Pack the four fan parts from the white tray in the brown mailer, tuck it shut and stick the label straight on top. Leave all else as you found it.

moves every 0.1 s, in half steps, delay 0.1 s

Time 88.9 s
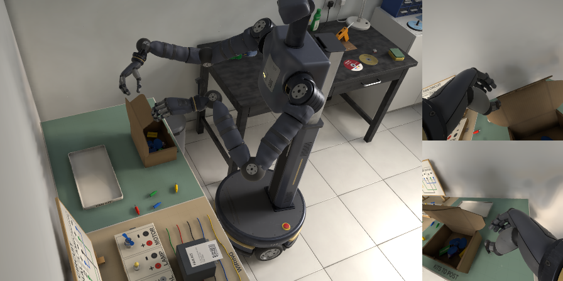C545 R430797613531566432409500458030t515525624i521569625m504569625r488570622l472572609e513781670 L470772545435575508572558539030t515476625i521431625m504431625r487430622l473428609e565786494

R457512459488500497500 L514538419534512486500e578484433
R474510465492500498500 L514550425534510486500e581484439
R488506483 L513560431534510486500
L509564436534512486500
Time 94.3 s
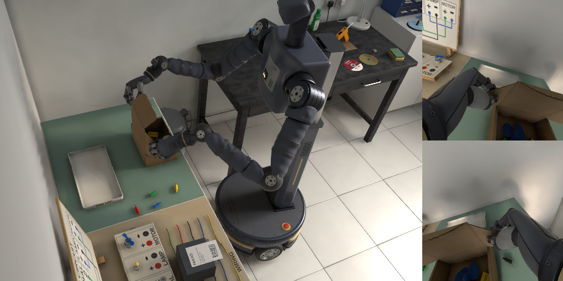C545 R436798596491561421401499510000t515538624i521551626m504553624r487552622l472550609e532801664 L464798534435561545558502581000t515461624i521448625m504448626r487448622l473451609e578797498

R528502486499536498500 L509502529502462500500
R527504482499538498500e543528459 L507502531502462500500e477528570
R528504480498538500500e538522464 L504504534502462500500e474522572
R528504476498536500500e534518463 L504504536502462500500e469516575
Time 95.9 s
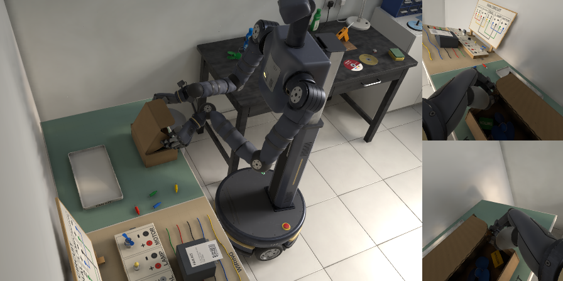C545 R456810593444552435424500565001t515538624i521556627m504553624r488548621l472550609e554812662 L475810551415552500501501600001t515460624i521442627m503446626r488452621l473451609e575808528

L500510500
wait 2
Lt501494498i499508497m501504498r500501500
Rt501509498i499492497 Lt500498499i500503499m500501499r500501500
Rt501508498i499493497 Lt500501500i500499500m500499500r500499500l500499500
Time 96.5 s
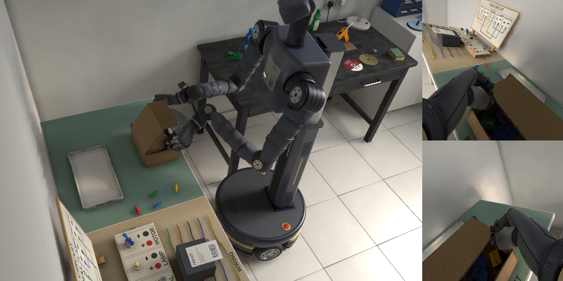C545 R456810593443552436425499566001t515538624i521555627m504553624r488548621l472550609e555812662 L475811550415552499500501600001t515461624i521443626m504447626r488452621l473451609e575809528

Rt501507498 Lt500502500i500498500m500498500r500497500l500498500
Rm501500500 Lt500503500i500497500m500497500r500495500l500496500
Ri500494497 Lt500504500i500496500m500496500r500495500l500495500
Rt501506498i500494497 L498502500t500505501i500495499m500491500r500491500l499489500
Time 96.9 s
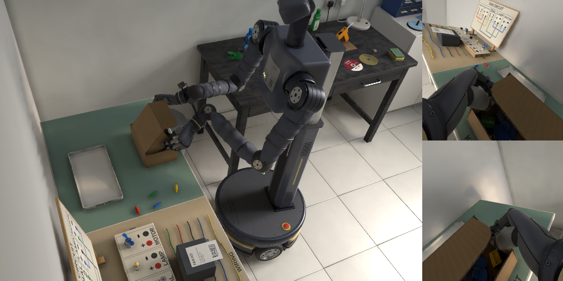C545 R455810593443552436425500566001t515538625i521555627m504553624r488548621l472550609e555812662 L475811551415553500501500600008t515464624i521439627m503443626r488448621l473448609e575809528

Rm499500500 Lt500504500i500497498m501491499r500492500l498490500
Lt500503500m501495499r500492500l499491500
Rm500501500 Li500501499m501500500l500495500
L500500500t501504500i499500499m500499500r500495500l501495500
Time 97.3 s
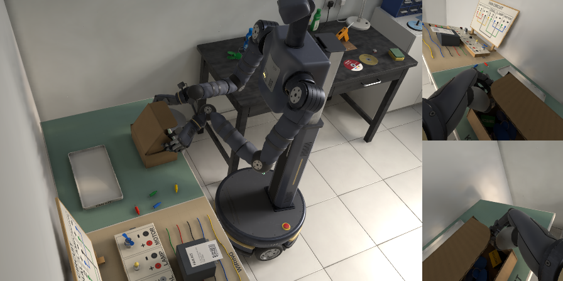C545 R455811593444552436425500566001t515537624i521554627m504553624r488548621l472550609e555812662 L475811551415553501501500600019t514468624i521434625m504435625r488439621l472436609e575809528

L509498504m500499500
L521496507
L536492511i500501500
L547488511498504500500t500506500i501495500m500494500r500494500l500494500
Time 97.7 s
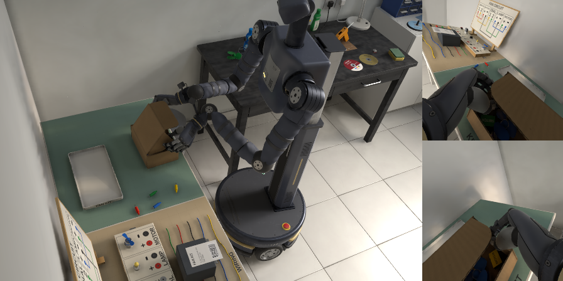C545 R455811593444552436425500566001t515537625i521553626m505554624r488548621l472550609e555812662 L478811552415553501501500600023t515472624i520433624m504434625r488435621l473432609e578810528

L548482497491510496500t500514501i501487501m500486501r500485500l500486500
L544476480485514494500t500518501i500483501m500483501r500486501l500486500e523496450
L533468465480518491500t500513500m500488500r500487500
L523462458476524490500
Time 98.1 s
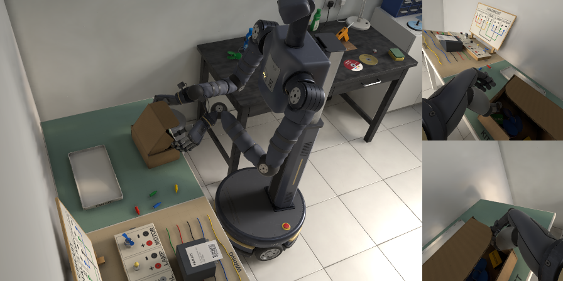C545 R455811593444552436424500565001t515537625i521553626m505554624r488548621l472550609e555812662 L488806550417556503509508599053t515487625i521419626m504419626r488420622l473418609e583809519

L509456463476526488500l500497500
L498454475476526488500r500499500
L487450485474524489500l500498500e473468452
L482448491474524489500l500498500
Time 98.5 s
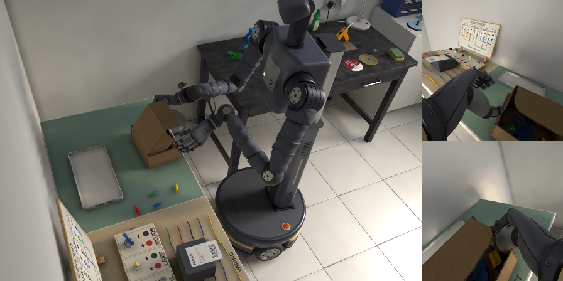C545 R455811593444552436424500565001t515537625i521553626m505554624r488548621l472550609e555812662 L489797544423564507528524593060t515491624i521416625m504416625r488415622l473414609e581804507

L480452499474526489500l500499500
L479458509474526489500
L476464523476526490500
L475472535476526488500
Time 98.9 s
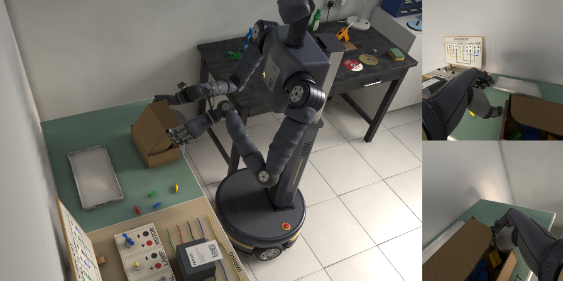C545 R455811593444552436424500565001t515537625i521553626m505554624r488548621l472550609e555812662 L485788544430571508547538580060t515491624i521416625m504416625r488415622l473413609e573797502

L473478543474526488500e448472502
L470480548474524489500e445472507
L466482555476524490500e442472517
L462482563476526488500
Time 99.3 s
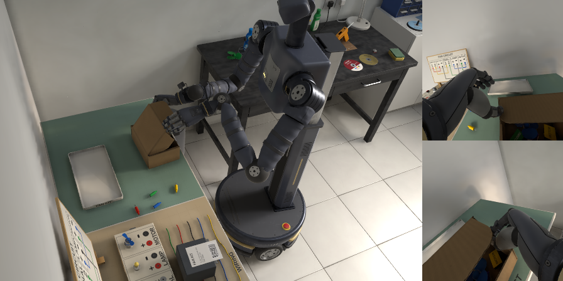C545 R455811593444552436424500566001t515537625i521553626m505554624r488548621l472550609e555812662 L479783554437578506564547561060t515491624i521416625m504416625r488415622l473413609e562792504

L457484568476526488500
Ri500497498 L456488570478524490500
L466490555485518494500
L478492538491512496500
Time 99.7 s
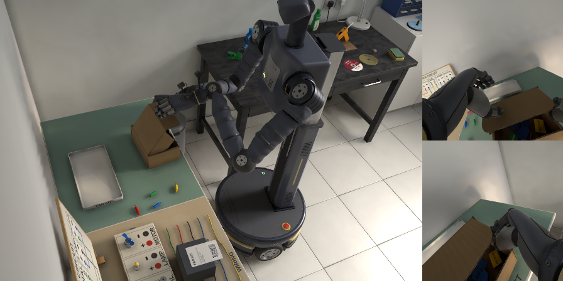C545 R455811593444552436424500565002t515537625i521553626m505554624r488548621l472550609e555812662 L471780568444583503577550540060t515491624i521416625m504416625r488415622l473413609e550786512

L490498516
L497500503498502500500
hold
hold
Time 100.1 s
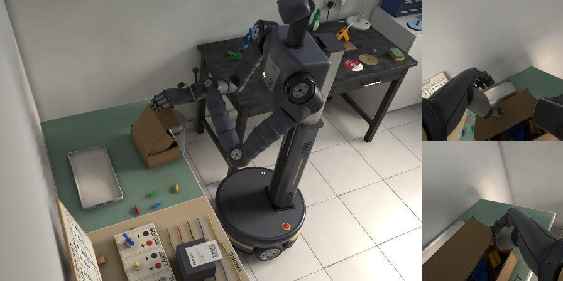C545 R455811593444552436424500565002t516537625i522553626m505554624r488548621l472550609e555812662 L469780571446584502579550535060t515491624i521416625m504416625r488415622l473413609e549785513

L502508500500496500500e499498498
L504518499
L506526499500494500500
L508528500502494500500
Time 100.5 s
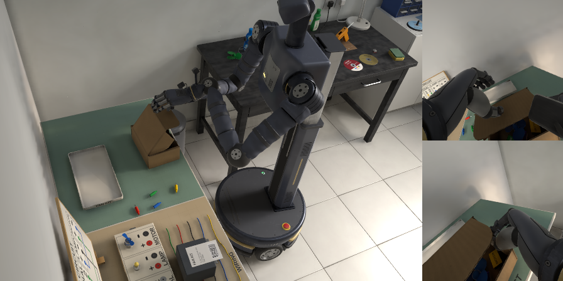C545 R455811593444552436424500565002t516537625i522553626m505554624r488548621l472550609e555812662 L469782571446584501578550537060t515491624i521416625m504416625r488415622l473413609e549786513

L508526500500494500500
Rt500505499i499498499 L506522499500496500500
Rt500502500i500499500 L502514499500498500500
Rt500499500i500501500m500501500r500501500l500501500
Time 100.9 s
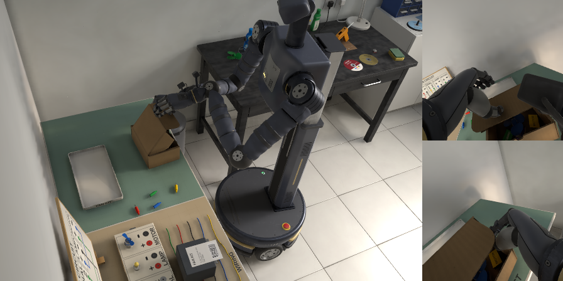C545 R456811593444553436424500565002t515536625i521553626m505554624r488548621l472550609e555812662 L471787571446584499577550540059t516490624i521416625m504416625r488415622l473413609e551788514

Rt500498500i500502501m500503500r500503500l500502500 L500502500t499501500
Rt500497499i500503500m500504500r500504500l500504500 L500502500
Rt500496499i500508501m500505500r500505500l500505500
Rt500496500i500513500m500505501r500511500l500509500
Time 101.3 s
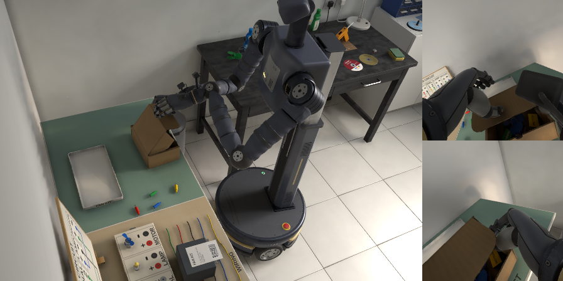C545 R455811593445553436424500565008t515534624i521556627m505557624r488552621l472553609e555812662 L471787571446584499577550540059t515490624i521416625m504416625r488415622l473413609e551789514

Rt500498500i500508499r500509500 Lt499502500
Ri500502498r500507500l500508500
Ri500498499m500501500
R502500500t500497500i500501500m500504500r499505500l500506500 Lt499502500
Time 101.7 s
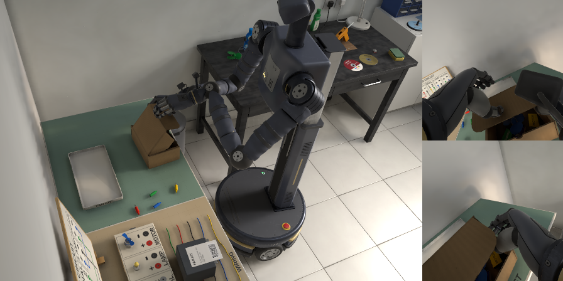C545 R455811592445553436424500565016t515531624i521564626m504561625r488562621l472563609e555812662 L471787571446584499577550540060t515490624i521416625m504416625r488415622l473413609e551789514

R509498506
R518496511
R530492520500498500500
R538490528502496500500t500496500i500503499m500504500r500503500l500503500
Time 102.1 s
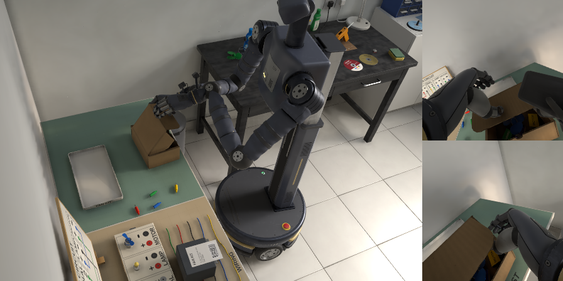C545 R458811594445553435424500565022t515529624i521565626m504565625r487566621l472568609e558812665 L471787571446584499577550540060t515491624i521416625m504416625r488415622l473413609e551789514

R532492530504490499500t500488500i500512499m500512500r500511500l500511500 L500502500t499501500
R516494527507482498500t500482500i500518500m500516500r501513501l500517501
R497494522509472498500m500514500r500514500e467468576 L500504500t499501500
R483496520511466497500r500509500l501507500 L498506500
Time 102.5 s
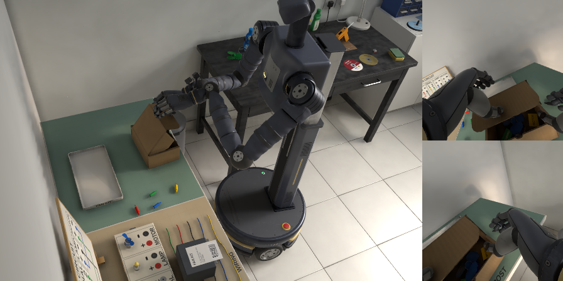C545 R464809600452556432418498557050t515514624i521580625m504579625r488578622l472583610e557809677 L471788571446584499577550540060t515491624i521416625m504416625r488415622l473413609e551789514

R478496521511464497500t500497500 L498508500
R479496520511466497500l500501499 L500508500
R479496518511466497500
R480498514511464497500 L500504498
